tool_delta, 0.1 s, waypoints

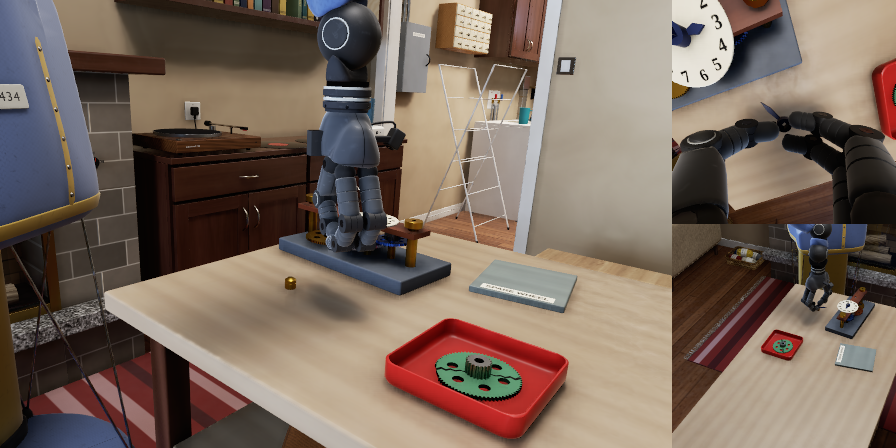R 16 202 648, 1 100 0, 38 0 -92, 7, tips 0 -17 159, 15 15 161, -15 9 159. Camera 278, 1 26 97, 100 -4 0

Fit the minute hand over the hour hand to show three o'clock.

R541454457500500525493t500502499i500494497m500500500
